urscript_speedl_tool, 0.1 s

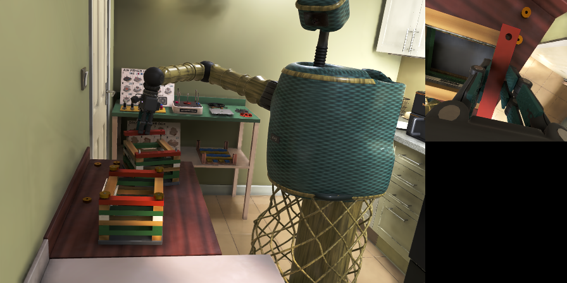R -267 446 1595, -15 98 -9, -41 2 91, 27. Base. Camera 626, 2 29 96, 100 -9 0

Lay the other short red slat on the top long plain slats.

speedl(in_tool([0.001, 0.000, 0.006, 0.00, 0.00, 0.00]), a=5)
rq_move(255)
set_base([0.000, 0.000, 0.00])
